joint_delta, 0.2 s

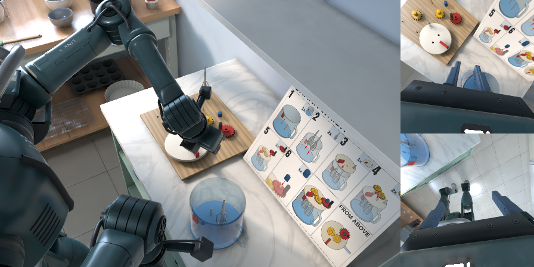R joints -19 134 43 133 -49 74 -119, 292 -197 1142, 0 0 -100, 0 -100 0, 110. L joints 112 26 -107 107 -98 91 -61, 482 130 1075, 36 30 -88, 64 -76 0, 32. Torso joints 438. Base. Camera 315 -424 1746, 17 65 -74, 97 -25 0

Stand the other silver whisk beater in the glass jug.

R500501500500500500500500 L517585481532475490449500 B500500500
